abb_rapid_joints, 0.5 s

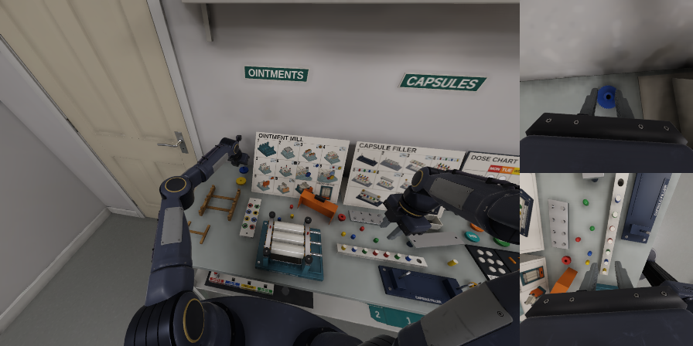R joints -25 17 -46 102 -8 59 60, 412 -340 174, 0 0 -100, -97 -26 0, 31. L joints 22 78 62 39 -83 57 5, 783 249 51, 49 -9 -87, -17 -99 0, 31. Torso joints 589. Base. Camera 55 15 707, 71 13 -69, 18 -98 0
T_ROB_R: MoveAbsJ [-25.3,17.0,-45.6,102.4,-7.7,59.2,60.2], vmax, fine, tool0;
T_ROB_R: g_MoveTo 30.8;
T_ROB_L: MoveAbsJ [22.0,78.4,62.3,38.7,-83.0,57.0,4.8], vmax, fine, tool0;
T_ROB_L: g_MoveTo 31.5;
Set_torso [588.7];
Set_base [0.0,0.0,0.0];

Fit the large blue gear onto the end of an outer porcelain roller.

T_ROB_L: MoveAbsJ [22.0,78.3,62.1,39.0,-83.0,57.0,5.2], vmax, fine, tool0;
Set_base [0.0,0.1,0.0];
